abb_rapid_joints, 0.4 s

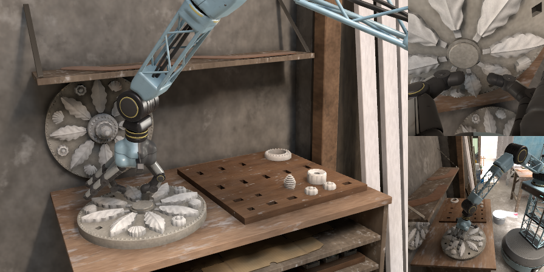R joints -13 59 -6 77 -4 30 -37, 924 109 72, 26 -7 -96, 62 78 12, 39, tips 0 -32 158, 30 124 158, 0 30 160, -30 121 161. Torso joints 628. Base. Camera 36 867 541, 61 -75 -27, -78 -62 -5
MoveAbsJ [-12.6,58.8,-5.6,77.2,-3.5,29.6,-37.5], vmax, fine, tool0;
g_MoveTo 38.6;
Set_thumb [0.0,-32.1,157.9];
Set_index [30.3,123.7,157.8];
Set_middle [0.0,29.8,160.3];
Set_ring [-30.3,120.5,160.7];
Set_torso [627.6];
Set_base [0.0,0.0,0.0];

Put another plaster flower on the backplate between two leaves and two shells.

MoveAbsJ [-2.0,50.4,0.0,95.4,-7.2,19.6,-50.3], vmax, fine, tool0;
g_MoveTo 39.1;
Set_thumb [0.0,-32.4,158.0];
Set_index [30.3,124.2,156.9];
Set_middle [0.0,30.2,160.2];
Set_ring [-30.3,125.6,156.3];
Set_base [0.1,0.0,0.0];
